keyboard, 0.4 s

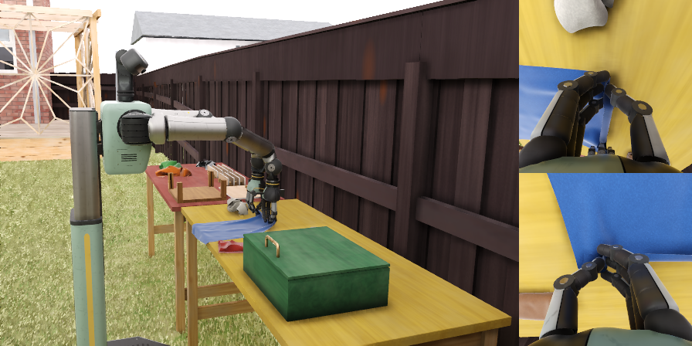R 55 583 2081, -4 100 -2, -33 0 94, 0, tips 0 -10 144, 23 -2 145, 0 7 149, -23 -2 145. L -12 585 2253, -6 100 -1, 94 6 34, 0, tips 0 7 146, 23 -3 146, 0 -10 149, -23 1 146. Base. Camera 634, 0 18 98, 100 -1 0

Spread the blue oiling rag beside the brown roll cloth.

R> a1 L> a1 B 2 0 0.0
